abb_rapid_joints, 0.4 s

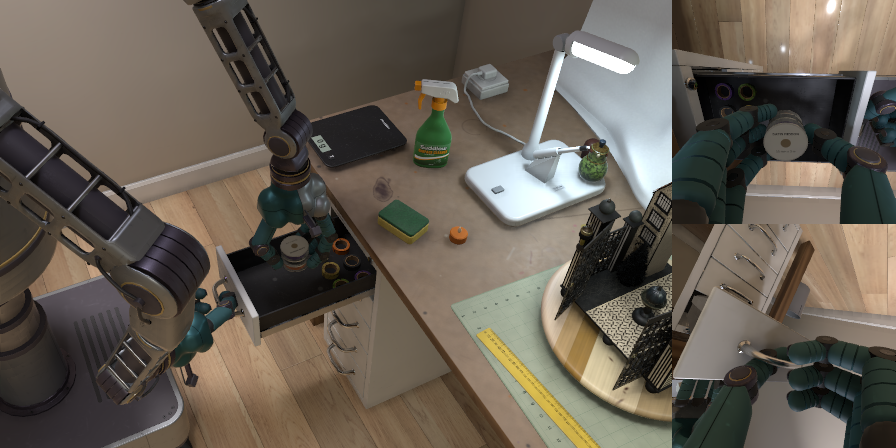R joints 53 105 -12 87 -75 -73 -145, 464 -166 42, 76 55 -35, -65 64 -41, 0, tips 0 0 233, 37 18 174, 0 18 173, -37 18 174. L joints -26 93 -7 72 -26 25 51, 643 -184 139, 3 -1 -100, -100 -1 -3, 61, tips 0 48 232, 37 -24 234, 0 -42 234, -37 -15 235. Torso joints 210. Camera 198 -1189 1378, 33 61 -72, 89 -45 3
T_ROB_R: MoveAbsJ [53.1,104.8,-11.6,86.8,-74.5,-73.1,-144.9], vmax, fine, tool0;
T_ROB_R: g_MoveTo 0.0;
T_ROB_R: Set_thumb [0.0,-0.2,232.6];
T_ROB_R: Set_index [36.8,17.8,173.5];
T_ROB_R: Set_middle [0.0,18.2,173.3];
T_ROB_R: Set_ring [-36.8,17.8,173.5];
T_ROB_L: MoveAbsJ [-25.8,92.5,-7.4,71.5,-26.1,25.1,50.6], vmax, fine, tool0;
T_ROB_L: g_MoveTo 60.9;
T_ROB_L: Set_thumb [0.0,47.7,231.8];
T_ROB_L: Set_index [36.8,-23.7,234.2];
T_ROB_L: Set_middle [0.0,-41.5,234.0];
T_ROB_L: Set_ring [-36.8,-14.6,234.7];
Set_torso [210.4];

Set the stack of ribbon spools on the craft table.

T_ROB_R: MoveAbsJ [53.1,104.9,-11.6,86.7,-74.5,-73.0,-144.8], vmax, fine, tool0;
T_ROB_R: Set_thumb [0.0,-0.3,231.7];
T_ROB_R: Set_index [36.9,17.9,173.4];
T_ROB_R: Set_middle [0.0,18.2,173.5];
T_ROB_R: Set_ring [-36.9,17.9,173.4];
T_ROB_L: MoveAbsJ [-27.9,83.0,-6.5,79.1,-24.8,28.7,50.0], vmax, fine, tool0;
T_ROB_L: g_MoveTo 46.1;
T_ROB_L: Set_thumb [0.0,44.2,231.2];
T_ROB_L: Set_index [36.9,-22.1,233.6];
T_ROB_L: Set_middle [0.0,-41.1,233.8];
T_ROB_L: Set_ring [-36.9,-11.8,233.5];
